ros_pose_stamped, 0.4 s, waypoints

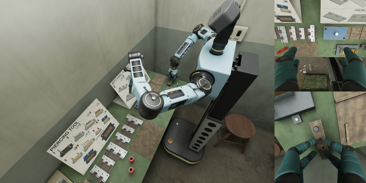R 324 -250 50, 0 0 -100, 96 -27 0, 20, tips 19 -18 131, 19 18 131, -19 19 131, -19 -18 131. L 424 236 363, 0 0 -100, 0 -100 0, 112, tips 19 66 131, 19 -66 131, -19 -66 131, -19 66 131. Base. Camera 84 742 1002, 37 -54 -75, -87 -49 -8
right_pose: {position: {x: 0.3245, y: -0.2503, z: 0.0504}, orientation: {x: -0.797, y: -0.603, z: 0.002, w: 0.001}}
right_gripper: {position: 0.0203}
right_thumb: {thumb_x: 0.0185, thumb_y: -0.0181, thumb_z: 0.1311}
right_index: {index_x: 0.0186, index_y: 0.0185, index_z: 0.1309}
right_middle: {middle_x: -0.0186, middle_y: 0.0186, middle_z: 0.1308}
right_ring: {ring_x: -0.0186, ring_y: -0.0183, ring_z: 0.1307}
left_pose: {position: {x: 0.4241, y: 0.2357, z: 0.3625}, orientation: {x: -1.000, y: 0.000, z: 0.001, w: 0.000}}
left_gripper: {position: 0.1117}
left_thumb: {thumb_x: 0.0186, thumb_y: 0.0661, thumb_z: 0.1310}
left_index: {index_x: 0.0186, index_y: -0.0661, index_z: 0.1310}
left_middle: {middle_x: -0.0186, middle_y: -0.0661, middle_z: 0.1310}
left_ring: {ring_x: -0.0186, ring_y: 0.0661, ring_z: 0.1310}
base: {forward: 0.0000, left: 0.0000, turn_left: 0.000}

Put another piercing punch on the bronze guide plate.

right_pose: {position: {x: 0.3246, y: -0.2505, z: 0.0511}, orientation: {x: -0.795, y: -0.607, z: 0.001, w: 0.001}}
right_gripper: {position: 0.0092}
right_thumb: {thumb_x: 0.0185, thumb_y: -0.0138, thumb_z: 0.1311}
right_index: {index_x: 0.0186, index_y: 0.0140, index_z: 0.1309}
right_middle: {middle_x: -0.0186, middle_y: 0.0149, middle_z: 0.1308}
right_ring: {ring_x: -0.0186, ring_y: -0.0147, ring_z: 0.1307}
left_pose: {position: {x: 0.4240, y: 0.2358, z: 0.3625}, orientation: {x: -1.000, y: 0.000, z: 0.000, w: 0.000}}
base: {forward: 0.0003, left: -0.0006, turn_left: 0.000}
